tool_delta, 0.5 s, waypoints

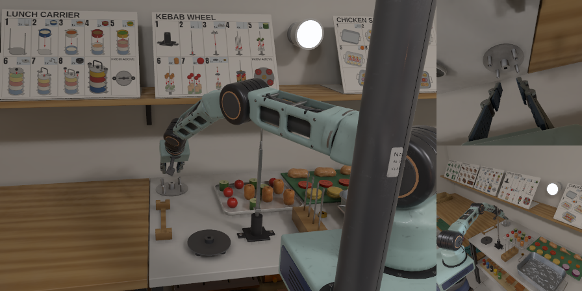R -167 513 1227, -17 71 69, -97 0 -24, 40. Base. Camera 603, 0 32 95, 100 -1 0

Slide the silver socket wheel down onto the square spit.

R541500541 B500500500
